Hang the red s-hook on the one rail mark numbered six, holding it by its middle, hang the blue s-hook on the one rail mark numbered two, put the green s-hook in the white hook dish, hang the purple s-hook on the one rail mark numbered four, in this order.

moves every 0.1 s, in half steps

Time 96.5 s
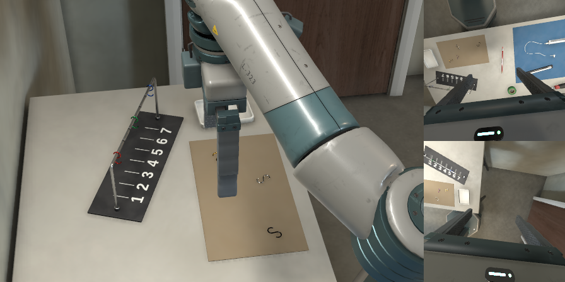C543 R489649582500600500488500599128e551617627 L496667423500600500512500401128e543634361

R502498499 L502498499500500500489
L499500504499508506500e500496500
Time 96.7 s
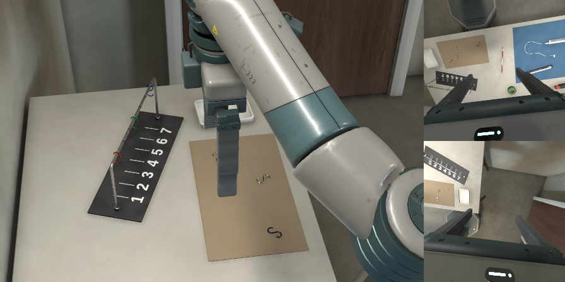C543 R489649582500600500488500599128e551617627 L496667423500600500512500401117e543634361

L491504512497520512480e500480498
L485506521495532519500e501466494
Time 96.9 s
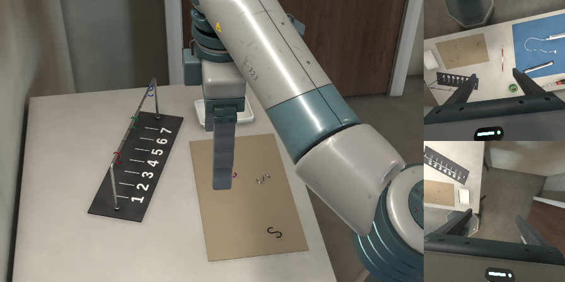C543 R489649582500600500488500599128e552617627 L494668424496600499505499400106e543632361

Re497502497 L480508526493542523488e503452495
L479510530488548526500e502442499
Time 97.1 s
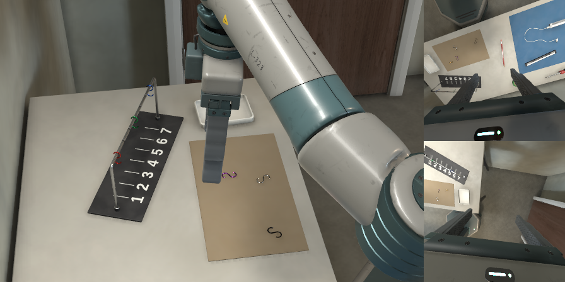C543 R489649582500600500488500599128e552617627 L492669427489599497493496400094e543629360

L478512532485554527489e502446500
L478516534481558528500e496464509
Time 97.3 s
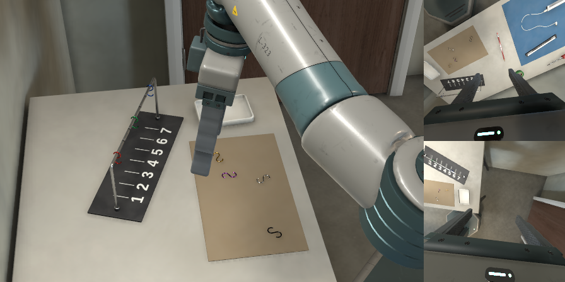C543 R489649582500600500488500599128e552617627 L490670430480598494477490403083e544623360

L477518538479562528489
L474522541475566527500
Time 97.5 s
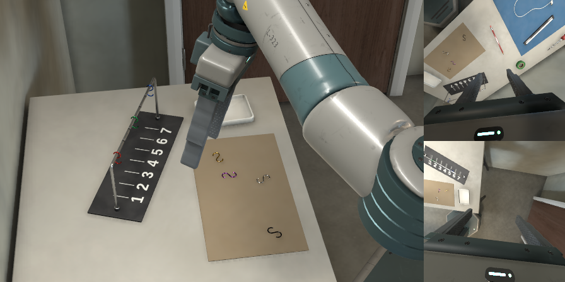C543 R489649582500600500488500599128e551617627 L488672433471596492461481410072e543621362

L474526543471570526488
L473530545467572527500
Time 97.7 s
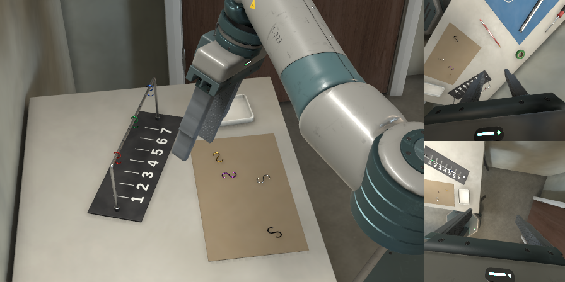C543 R489649582500600500488500599128e551617627 L486674436465593491449473418060e542622364

L473532545465572529489
L473534547461574528500
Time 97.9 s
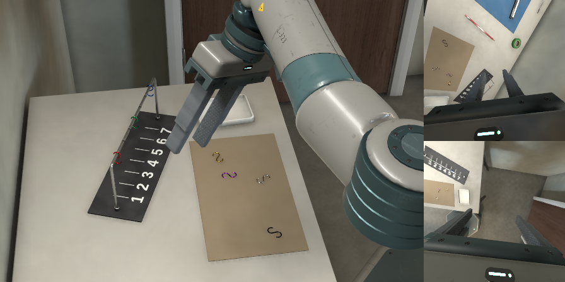C543 R489649582500600500488500599128e551617627 L483676440456589490436460434049e540623366

L473538547459574527489
L471540547455576526500e483508531
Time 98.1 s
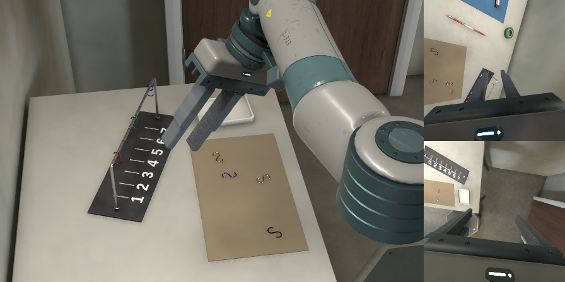C543 R489649582500600500488500599128e551617627 L481680444447584490427448455038e538624368

L471544545453576526488e485504527
L472544543449574525500
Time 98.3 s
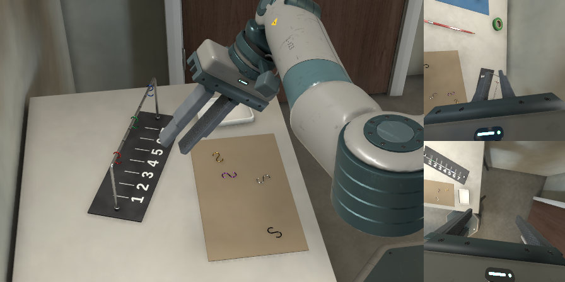C543 R489649582500600500488500599128e551617627 L477685449437577492424436487026e537624371

L474546543447574525489
L472544541445572526500
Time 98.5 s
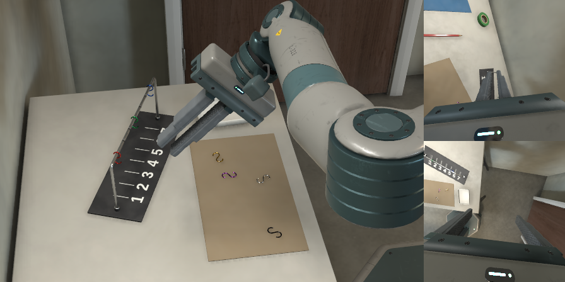C543 R489649582500600500488500599128e551618627 L474689452430571494429431514015e536624373

R503496497 L473546539443572526500
L474546533441570525500e485498531
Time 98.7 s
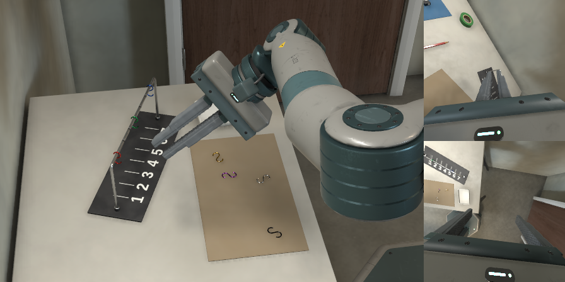C543 R489649582500600500488500599128e551618627 L472693456424565497440431540015e534625376

Re498494500 L474546531438568527500e486492534
L475544529436566526500
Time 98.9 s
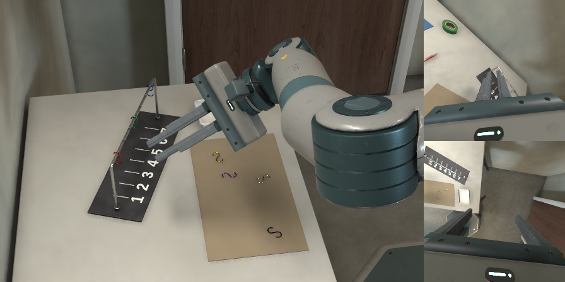C543 R489648582500600500488500599128e551617627 L469697458419559502455437563015e533624379

L475544527436562526500
L474536523438560527500
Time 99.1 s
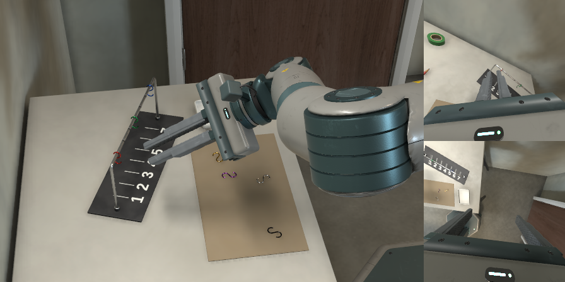C543 R489649582500600500488500599128e552617627 L467700461416553506473448581015e532623382

L475534519438556527500e491512521
L478532515441554525500e496528507
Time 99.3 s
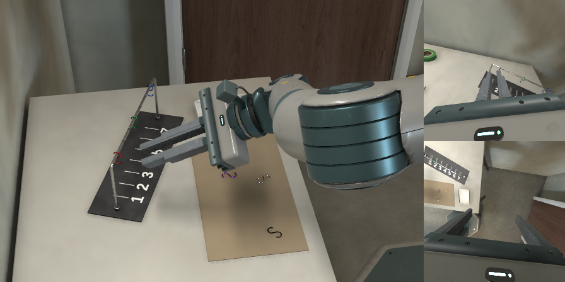C543 R489649582500600500488500599128e551617627 L464703463413548511491463592015e531623384

L480530514443550524500e500548492
Re497498497 L481526512448546523500e506552483
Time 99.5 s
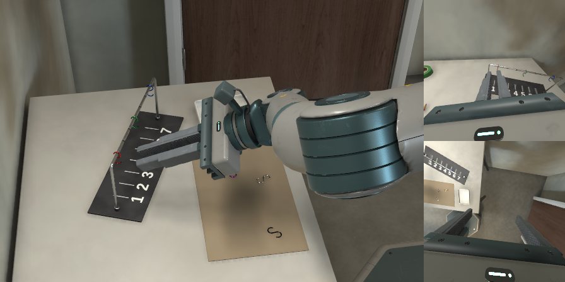C543 R489648582500600500488500599128e551617627 L462706464412545516507479598015e531626384

L483522510452540522500e506544485
L488514507465530519500e504532493
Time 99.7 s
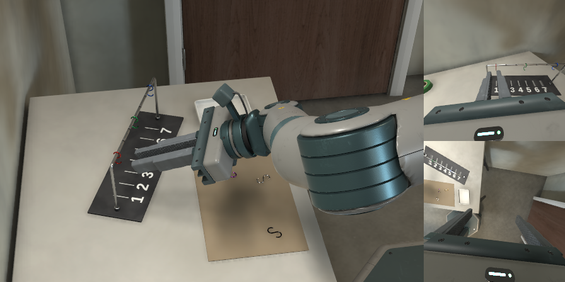C543 R489648582500600500488500599128e552617627 L461708465412542520519494598015e531631383

L495508503e503520495
Re495504497 L498502500493508504500e503510497
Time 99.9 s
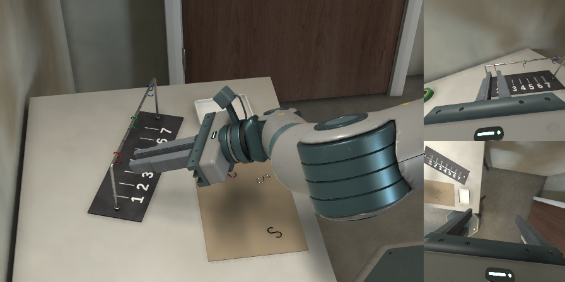C543 R489648582500600500488500599128e552616627 L460709465411541522523500597015e531632382

hold
hold
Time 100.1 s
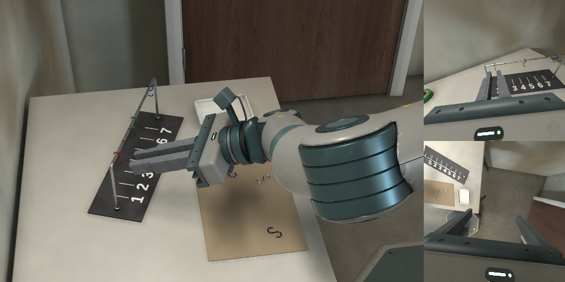C543 R489649582500600500488500599128e552617627 L460709465411541522524500597015e532633382

L502496499
L500496500
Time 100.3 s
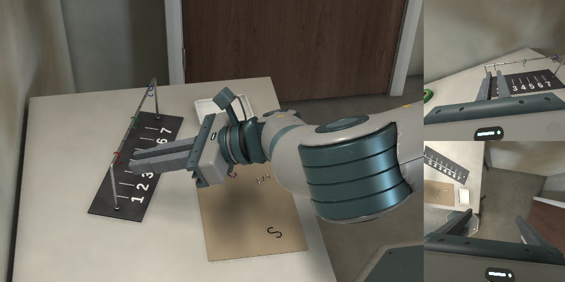C543 R489649582500600500488500599128e551617627 L460709465411541522524500597015e532633382

L492500506
L481502510500498500500
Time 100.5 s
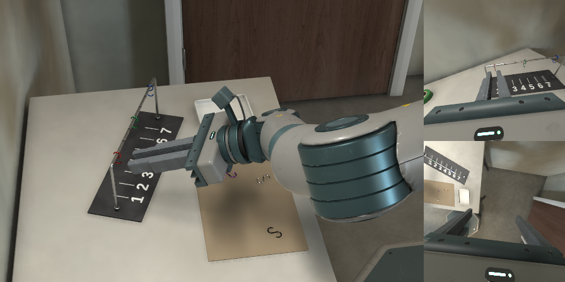C543 R489648582500600500488500599128e551617627 L459709466411541522524500597015e532633382

L477506511
L475506509
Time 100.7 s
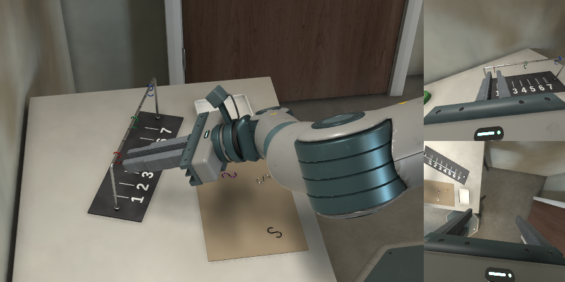C543 R489648582500600500488500599128e551617627 L457710467411541521523500597015e531633384

L482506506
L485502503
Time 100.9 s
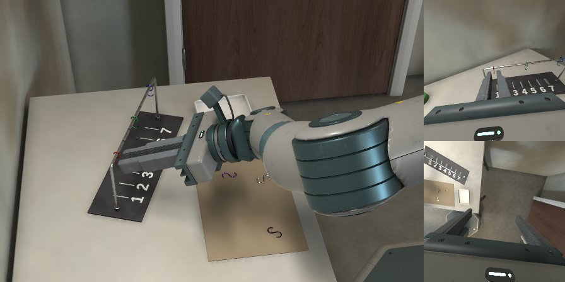C543 R489649582500600500488500599128e551617627 L455710467411541521523500597015e530634385

L492500500
hold
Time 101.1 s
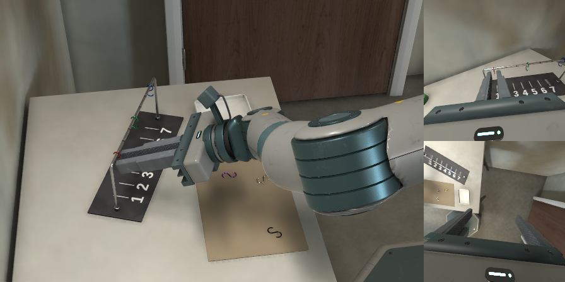C543 R489648582500600500488500599128e551617627 L454711468411541521523500597015e530634385

L500498500
L500498500500500500485
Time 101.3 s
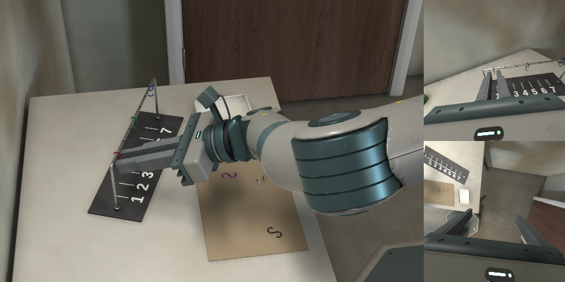C543 R489648582500600500488500599128e551617627 L454711468411541521523500597015e530634385

hold
hold
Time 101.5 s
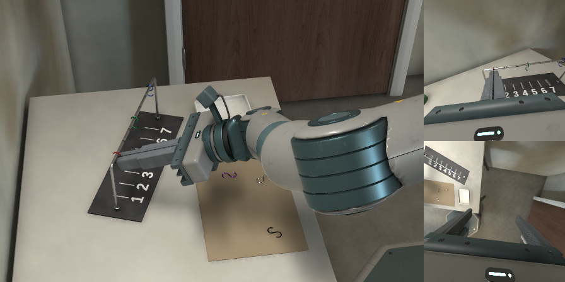C543 R489648582500600500488500599128e551617627 L454711468411541521523500597001e530634386

hold
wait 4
L505496497
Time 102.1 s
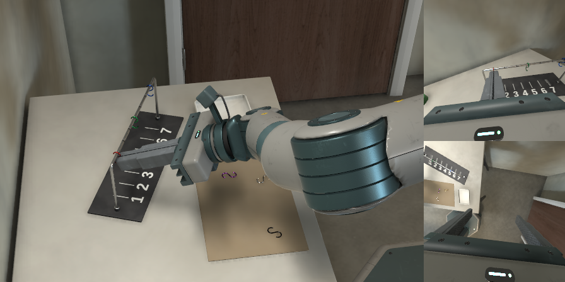C543 R489648582500600500488500599128e551617627 L454711468411541521523500597001e530634386

hold
hold
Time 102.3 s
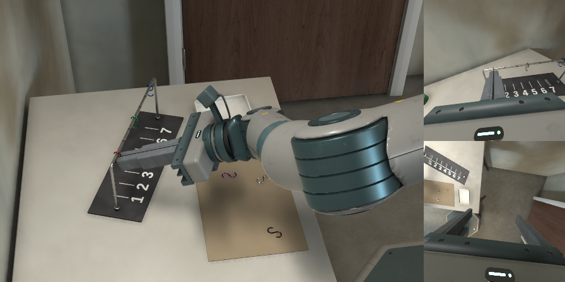C543 R489648582500600500488500599128e551617627 L454711468411541521523500597001e530634386

L503498497
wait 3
L502496499
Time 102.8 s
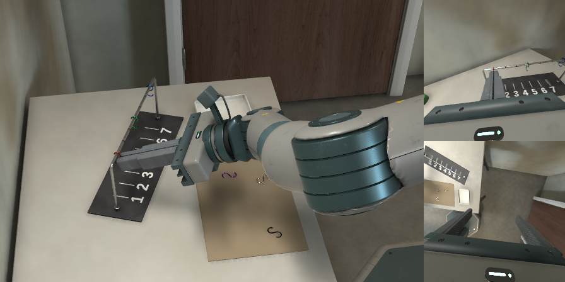C543 R489648582500600500488500599128e551617627 L454711467411541521523500597001e530634385

L502492499
hold
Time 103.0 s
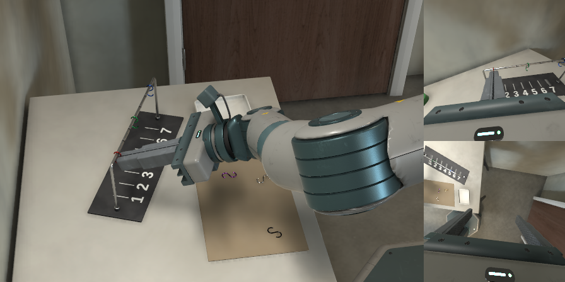C543 R489648582500600500488500599128e551617627 L454710467411541521523500597001e530634385

L505492497
L507492497
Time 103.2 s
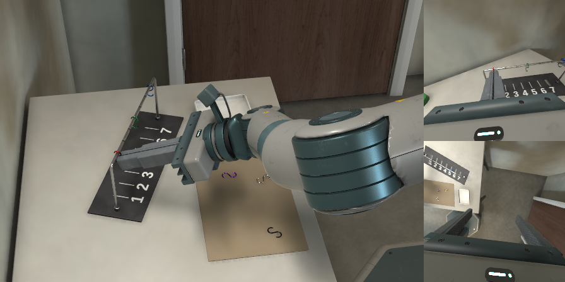C543 R489648582500600500488500599128e551617627 L454710467411541521523500597001e530633385

L509492498
L509492498
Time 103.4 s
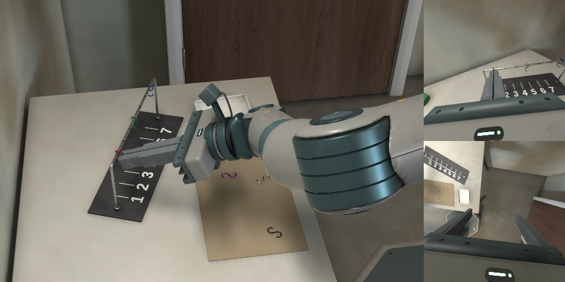C543 R489648582500600500488500599128e551617627 L455709467411541521523500597001e530633385

L511494496
L513494495
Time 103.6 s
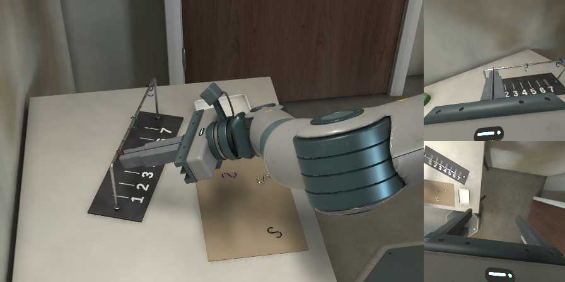C543 R489648582500600500488500599128e551617627 L455709467411541521523500597001e531633384

L519494496
L531494509
